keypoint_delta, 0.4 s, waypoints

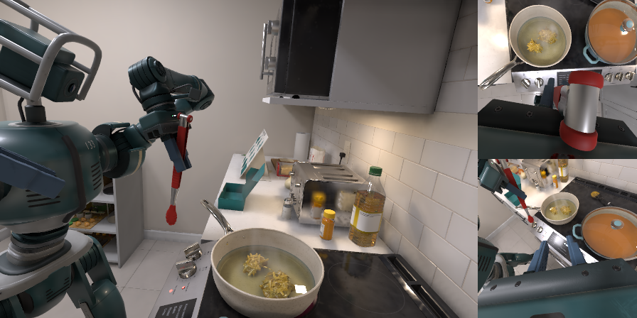R -210 101 259, 55 61 57, 73 -1 -68, 36. L -115 152 527, 40 90 -15, -33 -1 -94, 13. Base. Camera 470, 1 24 97, 100 -6 0

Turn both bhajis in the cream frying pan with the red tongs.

R500500500 L500499500502501505499501496 B500500500
